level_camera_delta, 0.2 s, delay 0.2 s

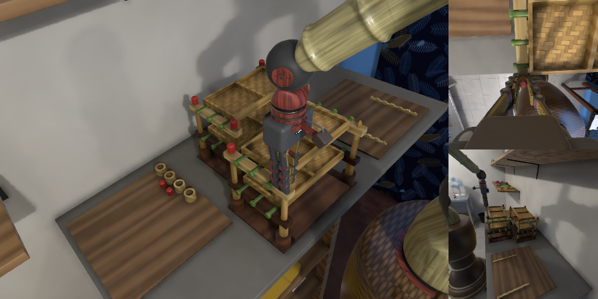R 82 550 502, 0 100 1, 74 0 67, 18. Base. Camera 811, -7 67 74, 100 10 0

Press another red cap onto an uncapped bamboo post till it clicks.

R500501500499500500515 B500500500
